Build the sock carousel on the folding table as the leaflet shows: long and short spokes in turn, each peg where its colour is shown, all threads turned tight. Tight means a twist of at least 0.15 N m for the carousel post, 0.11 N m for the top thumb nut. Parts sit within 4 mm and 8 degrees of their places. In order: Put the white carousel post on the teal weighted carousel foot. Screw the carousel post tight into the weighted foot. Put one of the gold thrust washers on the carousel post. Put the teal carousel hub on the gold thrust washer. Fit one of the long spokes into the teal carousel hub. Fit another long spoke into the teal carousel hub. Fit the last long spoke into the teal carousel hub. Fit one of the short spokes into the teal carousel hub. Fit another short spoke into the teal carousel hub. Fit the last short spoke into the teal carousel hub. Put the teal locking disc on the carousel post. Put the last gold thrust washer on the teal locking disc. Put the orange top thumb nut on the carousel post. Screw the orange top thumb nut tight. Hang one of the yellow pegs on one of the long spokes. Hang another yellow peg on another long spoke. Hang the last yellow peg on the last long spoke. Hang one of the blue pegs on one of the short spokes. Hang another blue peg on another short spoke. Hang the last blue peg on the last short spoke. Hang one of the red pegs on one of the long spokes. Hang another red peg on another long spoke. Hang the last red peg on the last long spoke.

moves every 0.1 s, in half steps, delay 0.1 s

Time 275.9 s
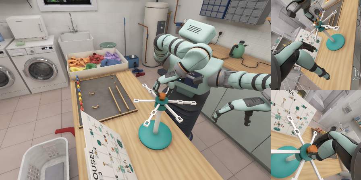C537 R533588359500600501401500514023t513520605i517556605m503556606e539552428 L585585322500600499597500478081t513510603i518411604m503410605e664567351

R502498501500496500500t501505499i500497499m500498499
R502498501500488500500t500499500i500501500m500501500e497494505
R500498500501474498500t500499500i500501500
R502498501501442498500t500498500i500502500m500502500
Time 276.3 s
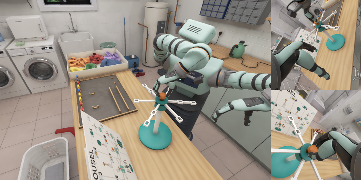C537 R533588358500600501400500509025t513519604i518557605m503557606e538551429 L585585321500600499597500478081t513510603i518411604m503410605e664567351

R503498504499408497500t500498500i500502500m500502500
R502496505499394497500t500496500i500504500m500504500e381542536
R499496506499392497500i500504500m501506499
R499496506499392497500t500498500m501504499
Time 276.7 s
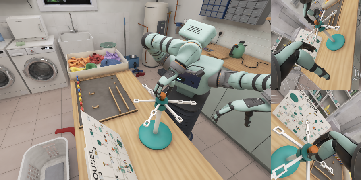C537 R534588358500600502413501450030t513517605i518560605m503560606e519554435 L585585321500600499597500478081t513510603i518411604m503410605e664567351

R502496505499392497500
R502498505499392497500e442592504 Le496502498
R500498504499394497500m500499500
R498500504501392498500
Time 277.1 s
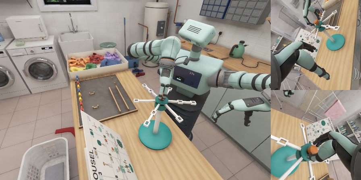C537 R534587359500600501488501401035t513515604i518563605m504564605e500575439 L585585321500600499597500478081t513510603i518411604m503410605e664567351

R498500504501392498500
R500500504501392498500
R500500504501392498500
R500498504501392498500
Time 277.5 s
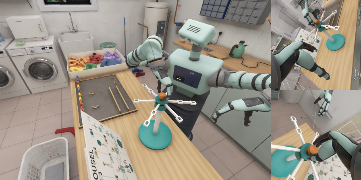C537 R534588359500600501565501424035t513515604i518563605m504563605e503584432 L584585321500600499597500478081t513510603i518411604m503410605e664567351

R500496504499400497500
R503498504498438499500
R502498505499478502500
hold
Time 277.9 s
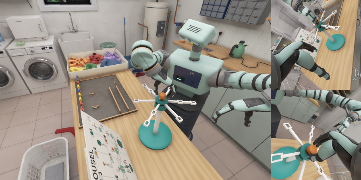C537 R534588359501600500596499471035t513515604i518563605m504563605e513580426 L585585321500600499597500478081t513510603i518411604m503410605e664567351

hold
R500498504
hold
Rt500505500i500495500m500496500
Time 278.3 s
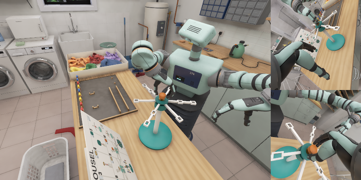C537 R533588359501600501596500473035t513515604i518563605m504563605e514579425 L584585322500600499597500478081t513510603i518411604m503410605e664567351

R502498505499502502500
Rt500505500i500495500m500496500
R499496506500502500500t500499500i500495500m500496500
R500496504t500499500i500499500m500496500
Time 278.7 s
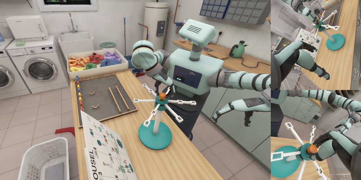C537 R534588359500600500596500472027t512519605i518558605m504559605e513579426 L585585321500600499597500478081t513510603i518411604m503410605e664567351

R501498503500502500500m500496500
R500498504500506500500t501504499i500497499m499500500
R499498506500512500500t501509499i500494499m500500499
R500498504500538500500t501510498i500493498m500499499
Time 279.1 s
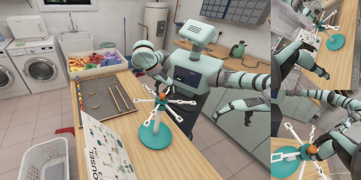C537 R534588359500600501595501468026t512518604i518557605m503557605e512580426 L585585321500600499597500478081t513510603i518411604m503410605e664567351

R500496504500576500500m500497499e449528530
R500496504497600501500t501509498
R501496503497608501500t502510498i499492498
R503496504498608499500t502511498m500497499
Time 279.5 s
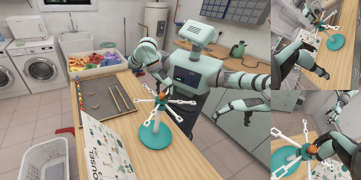C537 R534588359499600501560501420024t512520604i518557605m503556605e500583435 L584585321500600499597500478081t513510603i518411604m503410605e664567351

R503496504498608499500t502512497i499491498
R502496501500608500500e511442514
R502496501500608500500
R502496501499608502500
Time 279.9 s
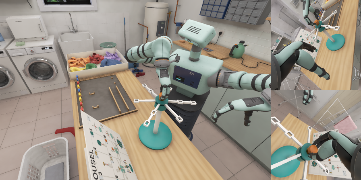C537 R534588359500600501482501402024t511520604i518556605m503556605e502570439 L585585321500600499597500478081t513510603i518411604m503410605e664567351

R502496501499610502500
R501496503499610502500
R499496502501610503500t505512498
R499498502501610503500
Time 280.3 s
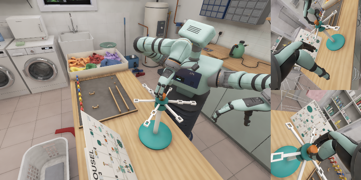C537 R534588359501600501421501438023t510520604i518556605m503556605e514556437 L585585322500600499597500478081t513510603i518411604m503410605e664567351

R499498502501610503500
R499494502499584502500
R502494501498538504500
hold
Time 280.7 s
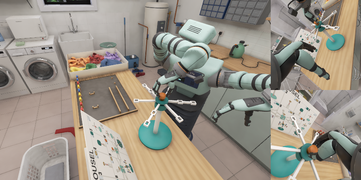C537 R533588358501600501400501510023t511520604i518556605m503556605e539551429 L585585321500600499597500478081t513510603i518411604m503410605e664567351

hold
R501496503500500500500
Rt502506499i500496499m500498500
R501496503500496500500t499500500i500499500m500501500
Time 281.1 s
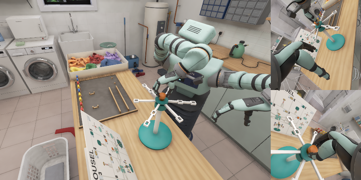C537 R533588358500600500401500514023t512520604i518556605m503557605e540551428 L585585322500600499597500478081t513510603i518411604m503410605e664567351

R501496503500490500500t500499500i500501500
R501496503501484498500t500498500i500502500m500502500
R501498503503460499500t501498500i500502500m500502500e453504514
R503498504503422499500t500497500i500503500m500503500
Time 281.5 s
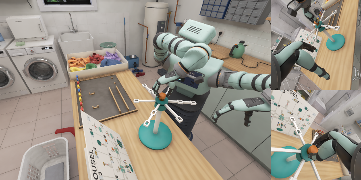C537 R534588358500600501400500497028t511518605i518559606m503559605e535550430 L585585321500600499597500478081t513510603i518411604m503410605e664567351

R502496505501400498500t501497500i500504500m500504500
R501496507499392497500i500504500
R499496506499392497500t501499500m501502500e394574525
R500496504499392497500
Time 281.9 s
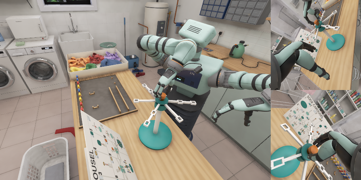C537 R534588359500600501432501427035t512515605i518563606m503563605e511560438 L584585322500600499597500478081t513510603i518411604m503410605e664567351

R501498503499392497500
R500500504500392500500
R500498504500392500500
R500498504501392498500
